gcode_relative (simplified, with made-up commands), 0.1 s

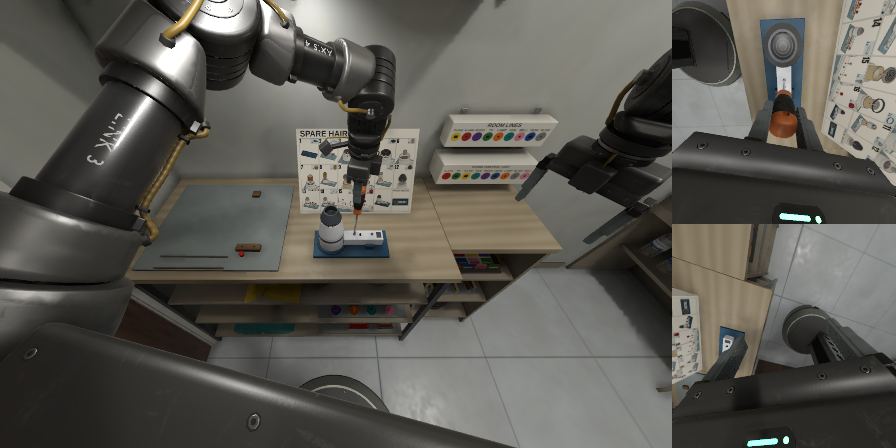R 484 -310 341, 0 0 -100, -73 -69 0, 110. L 582 55 234, 0 1 -100, 100 -4 0, 31. Base. Camera 125 17 640, 64 14 -76, 21 -98 0

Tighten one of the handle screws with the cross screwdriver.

T2 G91 G1 X0.0 Y0.7 Z0.0 A0.2 B-0.2 C-10.6 S0.2
